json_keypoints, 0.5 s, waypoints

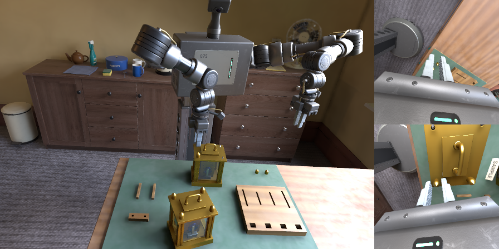R 382 -130 179, 0 0 -100, 100 -4 0, 24. L 380 340 238, 0 0 -100, 99 17 0, 14. Base. Camera 1220 -406 765, -84 22 -50, 22 97 7
{"right": {"points": [381.6, -130.3, 299.0, 359.8, -129.3, 179.0, 403.6, -131.1, 179.0]}, "left": {"points": [380.1, 340.5, 357.6, 396.8, 343.3, 237.6, 363.2, 337.4, 237.6]}, "base": [0.0, 0.0, 0.000]}

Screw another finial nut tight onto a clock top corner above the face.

{"right": {"points": [382.1, -130.3, 298.9, 372.8, -149.9, 178.9, 391.2, -110.2, 178.9]}, "left": {"points": [380.2, 340.5, 357.8, 396.8, 343.2, 237.7, 363.2, 337.4, 237.8]}}
